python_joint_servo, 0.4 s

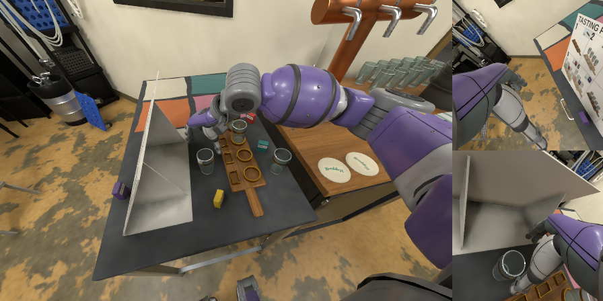R joints 93 49 -71 122 61 -68 32, 467 -70 987, 0 0 -100, 76 65 0, 88, tips 15 -5 124, 24 98 126, 7 98 126, -10 40 66. L joints 95 68 -32 120 76 -102 40, 450 300 1183, 0 0 -100, -100 0 0, 96, tips 15 12 123, 21 -106 124, 4 -106 125, -13 -107 122. Torso joints 447. Base. Head -20 50. Camera 152 -26 1327, 61 -22 -77, -34 -94 0
right.servo_j([1.625, 0.847, -1.240, 2.132, 1.061, -1.183, 0.563])
right.gripper.move(0.088)
right.move_thumb(0.015, -0.005, 0.124)
right.move_index(0.024, 0.098, 0.126)
right.move_middle(0.007, 0.098, 0.126)
right.move_ring(-0.010, 0.040, 0.066)
left.servo_j([1.661, 1.187, -0.552, 2.091, 1.330, -1.786, 0.702])
left.gripper.move(0.096)
left.move_thumb(0.015, 0.012, 0.123)
left.move_index(0.021, -0.106, 0.124)
left.move_middle(0.004, -0.106, 0.125)
left.move_ring(-0.013, -0.107, 0.122)
torso.move(0.447)
base.move(0.000, 0.000, 0.000)
head.move(-0.348, 0.871)

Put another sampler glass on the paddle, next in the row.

right.servo_j([1.626, 0.845, -1.277, 2.134, 1.033, -1.156, 0.583])
right.move_ring(-0.010, 0.041, 0.065)
left.servo_j([1.667, 1.186, -0.550, 2.089, 1.332, -1.790, 0.702])
torso.move(0.446)
head.move(-0.349, 0.869)
